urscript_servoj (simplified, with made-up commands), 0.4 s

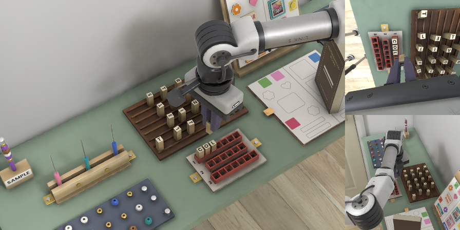R joints 47 105 -89 105 -76 87 -34, 726 58 837, 0 0 -100, 100 3 0, 11. Torso joints 498. Camera 247 573 1769, 46 -40 -79, -67 -74 -2
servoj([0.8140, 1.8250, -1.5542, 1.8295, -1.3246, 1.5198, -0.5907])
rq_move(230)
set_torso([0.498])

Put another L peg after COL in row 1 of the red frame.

servoj([0.8610, 1.8371, -1.5588, 1.9046, -1.3171, 1.4997, -0.3681])
rq_move(240)
